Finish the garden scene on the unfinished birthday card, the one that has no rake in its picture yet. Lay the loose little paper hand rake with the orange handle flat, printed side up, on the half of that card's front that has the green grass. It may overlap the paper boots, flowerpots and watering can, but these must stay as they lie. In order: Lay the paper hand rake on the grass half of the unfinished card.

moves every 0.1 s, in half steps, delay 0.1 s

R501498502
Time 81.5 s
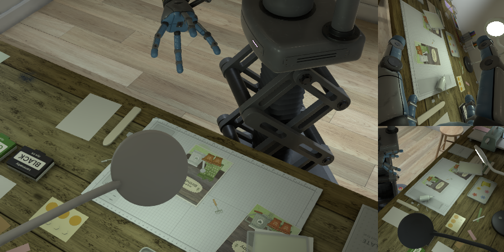C545 R496672482519537409404487475126t500427623i572500623m500572623r428500623e514588537

Ri502500499r498500499
Ri509500496r491500496
Ri512500494r488500494
Ri519500488r481500488
Ri515500490r485500490
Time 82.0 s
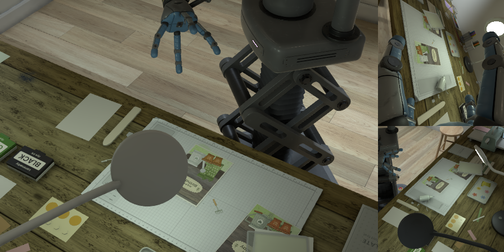C545 R496672482519537409404487475126t500427623i581500619m500572623r419500619e514588537

Ri511500492r489500492
Ri506500495r494500495
hold
Rt500501500i502500498m500499500r498500498
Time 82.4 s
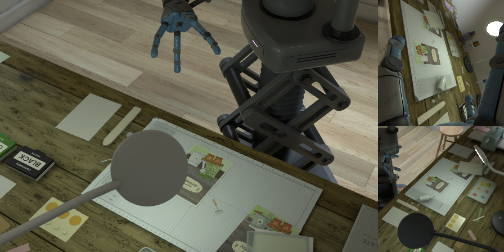C545 R496672482519537409404487475126t500427623i595500609m500572623r405500609e514588537

R505498497502498503500t500512500m500488500
R507500489504494510500
R510502475509486518500t500511499m500490499
R515502460516480530500t500507499m500490499
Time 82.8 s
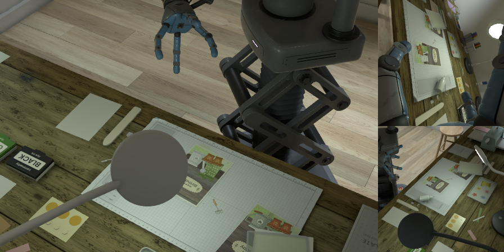C545 R497672480520540411406483471110t500438624i596500608m500561624r404500608e514588536

R518502453521476538500t500506500m500489500
R519504455520476540500t500505500m500488500
R517504459518476541500t500506500m500488499
R518502461518476541500t500507500m500488496
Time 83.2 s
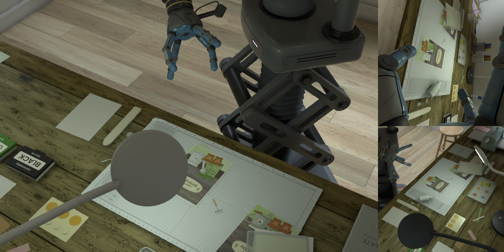C545 R501674469521560423423461449087t500447623i596500608m500547623r404500608e524582527

R520502460516474542500t500508500m500488493
R520502457515474540500t500508500m500486489
R520504457513474539500t500508498m500488491
R519504455511472540500t500508496m500489495
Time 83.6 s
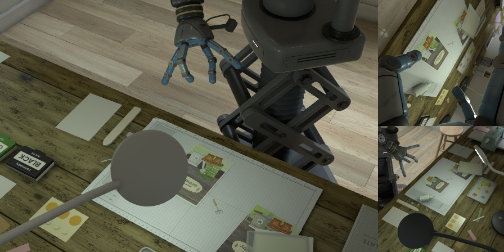C545 R505675461515573433446450433064t500455623i596500608m500533614r404500608e530579522

R522506451508468540500t500510492m500490498
R525508445505466535500t500512490m500494500
R528510438499462529500t500511492m500495500
R529512433496458524500t500509496m500495500
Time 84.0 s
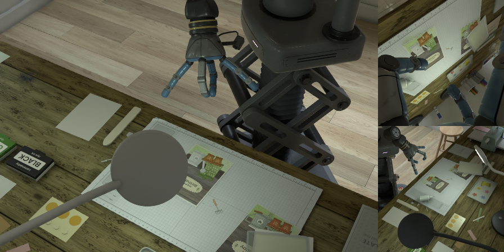C545 R510678449509579440480443421041t500469614i596500608m500523611r404500608e535579516

R528514431499456522500t500506499m500496500
R525514433506456522500t500505500
R523512441514460522500t500505500
R521512450519468526500t500503499m500498499
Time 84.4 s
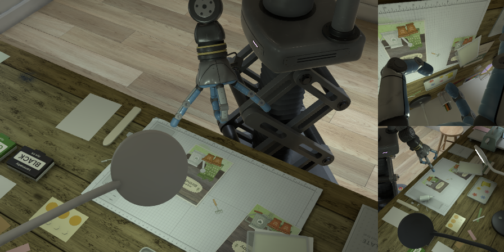C545 R516681434515583446517444419029t500477612i596500608m500519611r404500608e535585506

R518512456521474530500t500505497i498500502m500493496r503500502
R515512460520480532500t500501499i500500501m500498499r500500501
R514514466518488533500t500504498i497500503m500494497r502500502
R511516468516494533500t500501502i501500499m500504502r498500499
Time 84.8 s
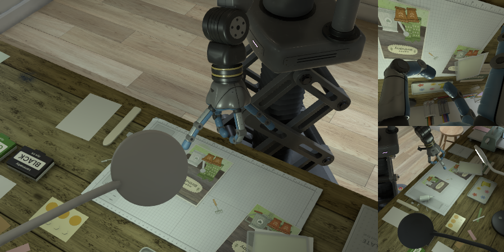C545 R520686424501593463544467417020t500481610i596500609m500514609r405500609e541591495

R507516470510498531500
R507518472505500527500
R505520478501500521500
R499518484
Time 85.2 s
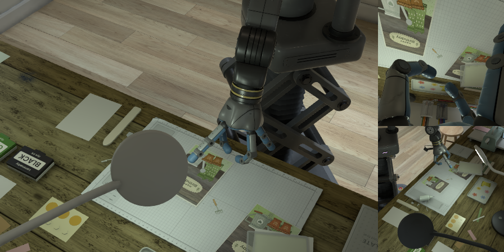C545 R521690418484593468550480416023t500482611i595500610m500518611r403500608e545595489

R499512491499500503500
hold
hold
hold
hold
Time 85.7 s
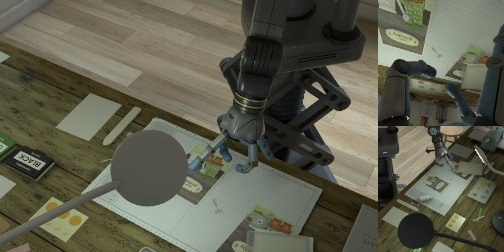C545 R520692416481593468551481416023t500482611i595500610m500518611r403500608e546598487

hold
R500496504
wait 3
R511504503503500498500
R520514502510500494500
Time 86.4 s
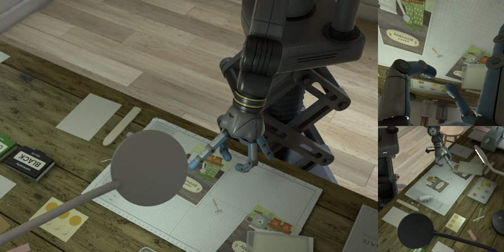C545 R521692416482593468551481416023t500482611i595500610m500518611r403500608e546598487

R526524500516500488500
R531530500522500482500
R531530500523500481500
R528528499523500481500
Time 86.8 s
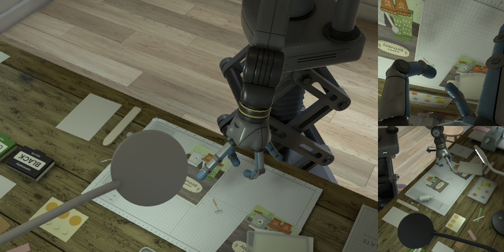C545 R527698416491598482549488414023t500482611i595500610m500518611r403500608e546606482

R524530501525498480500
R523532502523498481500
R523540502520500483500
R522544501516500488500
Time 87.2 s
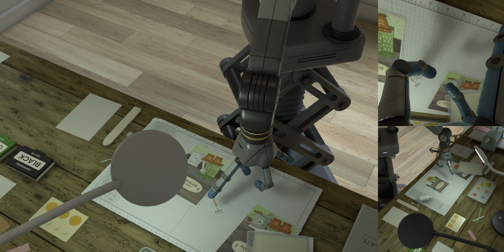C545 R532706416506600500549497413023t500482611i595500610m500518611r403500608e544621476

R515536502510500494500
R507524503
R501512502
R501506502
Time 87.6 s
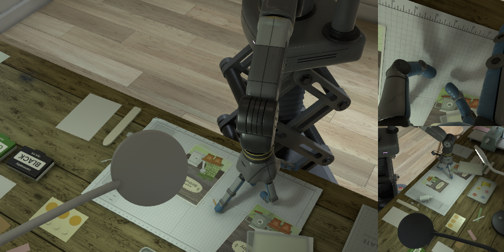C545 R535713416510599507549501413023t500482611i595500610m500518611r403500608e544629474

hold
Rr501500501
Rr501500501
hold
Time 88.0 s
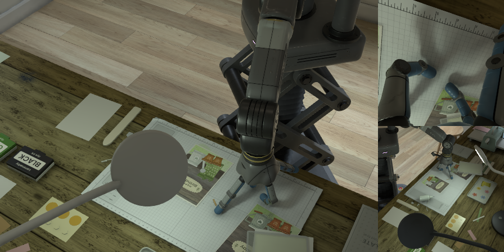C545 R535714416510599506549501413023t500482612i595500610m500518611r403500608e544630474

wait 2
R502500503
R504500507
R510500513r501500500
R516498518
R520498525
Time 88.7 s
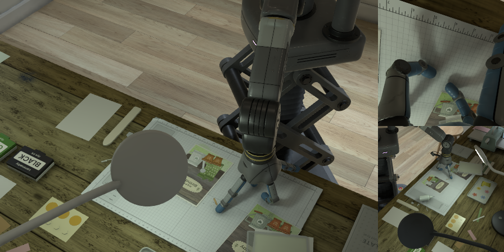C545 R536714418509599506549501413023t500482612i595500610m500518611r403500607e545628474

R521498527r503500502
R522498524r503500502
R517498520r503500502
R512500516r503500502
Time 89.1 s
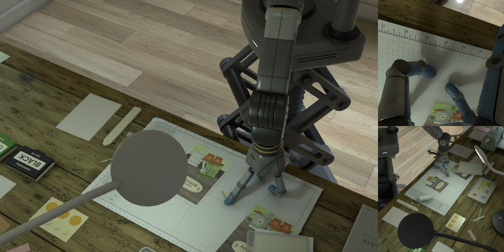C545 R541714423509599505549500413023t500482612i595500610m500518611r405500610e547619476

R509500511501500497500r499500497
R503498505r498500497
R498488501r498500496
R492476498500500500500r498500496
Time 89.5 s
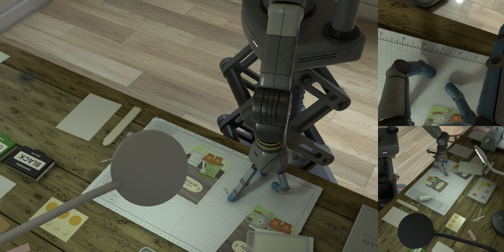C545 R542713424510599506549500413023t500482612i595500610m500518611r406500610e547618476

R470462490497506507500r498500497
R447454483494512513500r498500498
R430460478494514513500
R425472474495512510500r498500498
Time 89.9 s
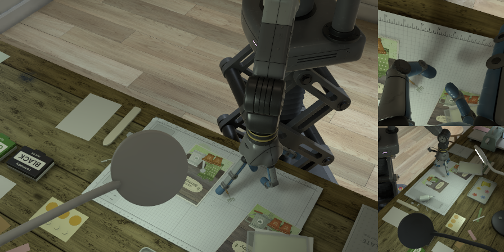C545 R531705420503600502542500409023t500482612i595500610m500518611r407500611e544616478

R430484475497510507500r498500498
R441490480498508504500
R458492486r498500498
R474494492r498500498
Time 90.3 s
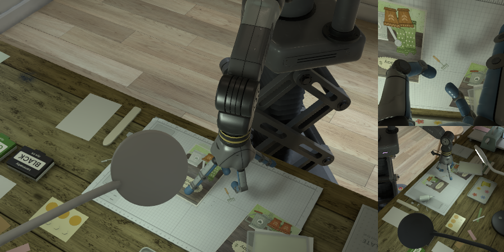C545 R519703415500600500537500407023t500482612i595500610m500518611r407500612e540622477

R489498497r498500498
R498498501r498500498
Rr498500498
hold
hold
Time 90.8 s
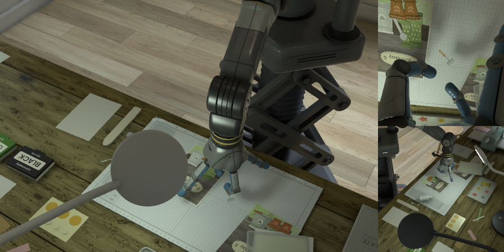C545 R516703414500600500537500407023t500482612i595500610m500518611r410500614e538627477

Rr496500497
R505504504500502500500t500489500m500510500
R509516506
R512532509500502500500t500492500r497500497
R514548508500504500500r497500497
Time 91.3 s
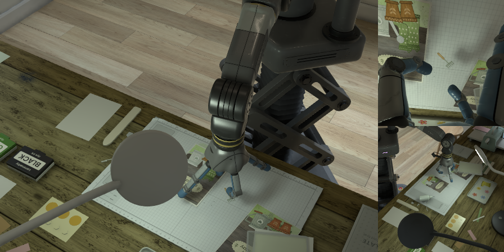C545 R517706415500600500536500407040t500473612i595500610m500526611r407500611e538627477

R511550507r497500497
R508536505
R505518504
R502508503
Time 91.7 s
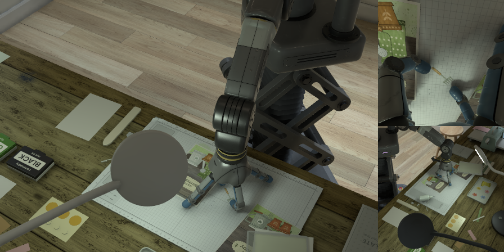C545 R519715415500600500535500406043t500472612i595500610m500528611r407500611e539632476

R499504503
hold
hold
hold
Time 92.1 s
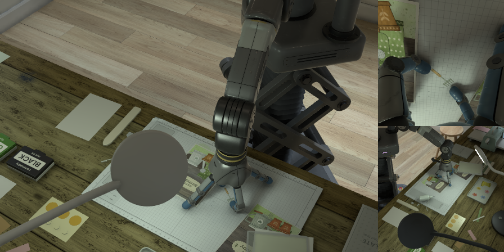C545 R519716415500600500535500406043t500472611i595500610m500528611r407500611e539632476

Rt500499500
hold
Rm500501501
R502500503
hold
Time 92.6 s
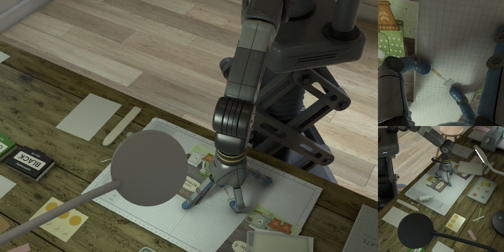C545 R519716415500600500535500406043t500471611i595500610m500528610r407500611e539632476

hold
Rm500501502
Rt500506500i501500499m500496501
hold
Rm500495500
Rt500504500m500495500
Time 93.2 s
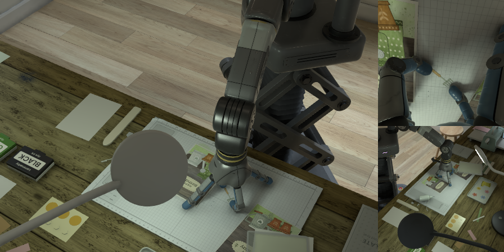C545 R519716415500600500535500406035t500476611i595500610m500525611r407500611e539632476

hold
R500502504t500499500i501500499m500498500r498500498
Rt500499499i499500500m500498499r499500499
hold
Rt500501500i499500500m500498500r500500499
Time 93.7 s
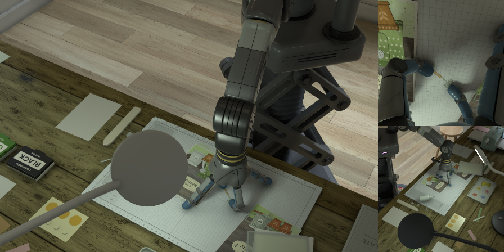C545 R519716415500600500535500406034t500476610i593500611m500523610r407500611e539632476

hold
hold
hold
hold
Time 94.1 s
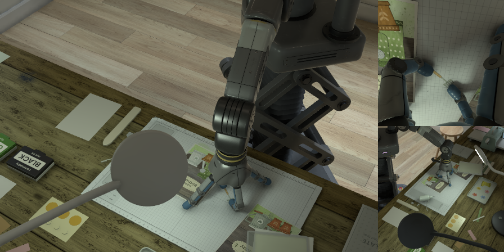C545 R519716415500600500535500406034t500476611i592500612m500523611r408500612e539632476

hold
R501492502
R500486504
R497476514i501500499m500498499r499500499
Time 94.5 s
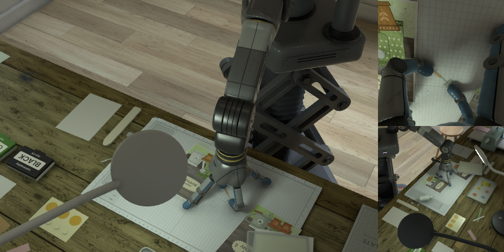C545 R519715415500600500535500406034t500476611i591500613m500523611r409500613e539632476

R489470528t500502499
R478472549
R469478568
R466486578
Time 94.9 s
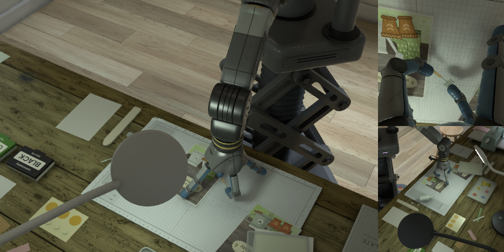C545 R515710423500600500535500406033t500477611i589500614m500523611r411500614e536617480

R466494578
R467502572
R472506565
R481508545
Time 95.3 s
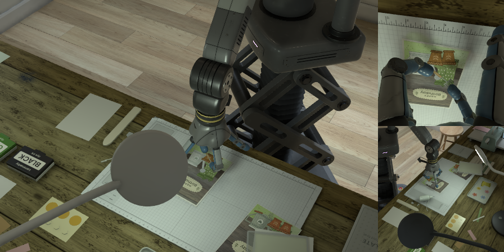C545 R508710437500600500535500406033t500477611i589500614m500524611r411500614e532609485

R490510525
R497506511500500500500
hold
hold
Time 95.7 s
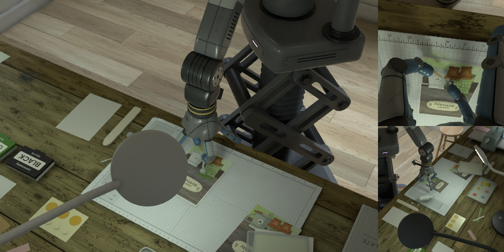C545 R505712443500600500535500406033t500477611i589500614m500524611r411500614e530608487

R501506502
R501512502
R501510502
R501506502
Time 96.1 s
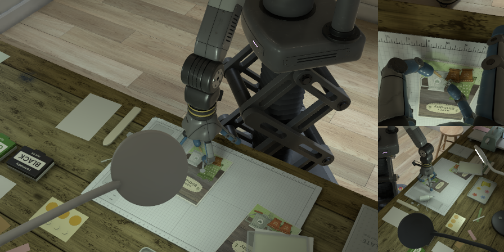C545 R505714443500600500535500406033t500477611i589500614m500524611r411500614e530609487

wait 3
Rt500501500i502500499m500499500r498500499
Rt500501500i501500500m500499500r499500500
Rt500498500m500502500
Rt500496500m500504500
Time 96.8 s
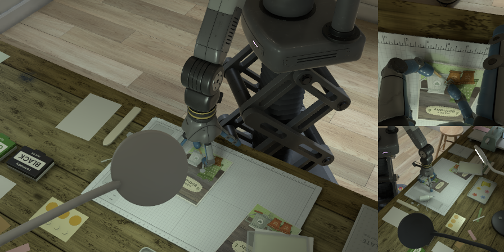C545 R505715443500600500535500406033t500477611i590500614m500524611r410500614e530610486

Rt500496500
Ri504500497r496500497
hold
Rt500499500i506500495r494500495
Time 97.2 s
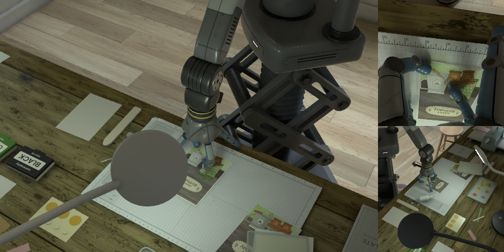C545 R505715443500600500535500406041t500473611i589500615m500527611r411500615e530610486

hold
Ri504500497r496500497
Ri503500497r497500497
hold
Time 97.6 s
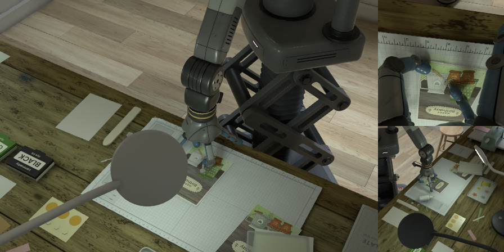C545 R505715443500600500535500406042t500472611i594500610m500528611r406500610e530610486

hold
R502486503t500495503m500511508
R503470505498500501500t500491508m500512509
R507446512495500503500t500490508
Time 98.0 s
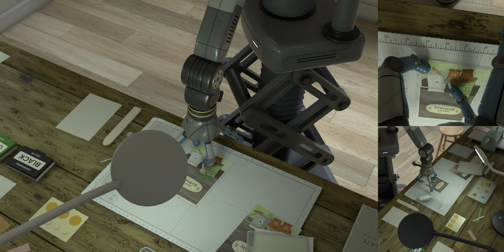C545 R505712444500600500535500406054t500468615i596500609m500535618r404500609e530607487

R513428520490500506500
R517430527481500512500
R519440531474500516500t500498501
R519450531471500518500t500499500
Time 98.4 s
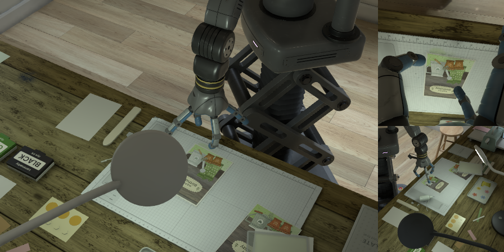C545 R508698448491599486535490407065t500461620i596500609m500539620r404500609e536591497

R516458530470500516500t500499500
R516462530470500516500
R518464529469500519500
R518464529469500519500
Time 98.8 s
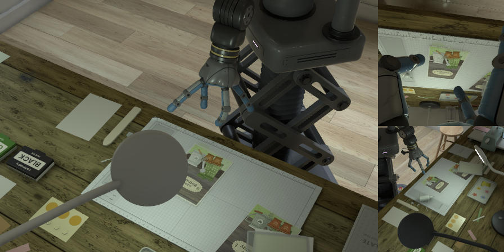C545 R511690453480592466537475410066t500460620i596500609m500539620r404500609e541582505

R517464527471500518500
R512468523478500514500
R509476518486500508500
R505486509493500504500
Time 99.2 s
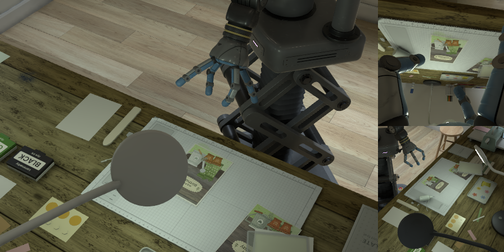C545 R514683458470581450541463416066t500460620i596500609m500539620r404500609e546576514

R502494503
hold
hold
hold
